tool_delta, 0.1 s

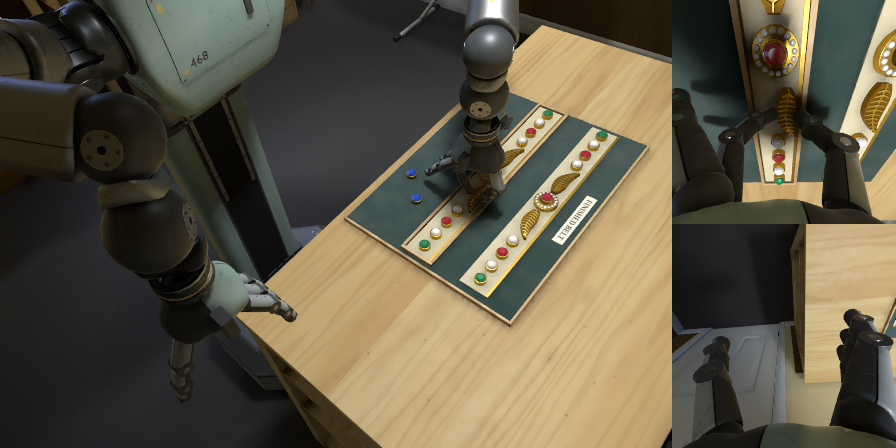R -210 559 271, 0 100 0, 69 0 72, 126, tips 0 -75 145, 23 74 147, 0 74 147, -23 74 147. L 158 785 667, 1 100 0, 68 -1 -73, 16, tips 0 19 145, 23 -100 132, 0 -14 147, -23 -99 132. Base. Camera 822, -12 78 61, 99 15 0

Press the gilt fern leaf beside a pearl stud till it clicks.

R500500500500500500500 L500498502501500500485t500498499i500501501m500503499r500501501 B500500500
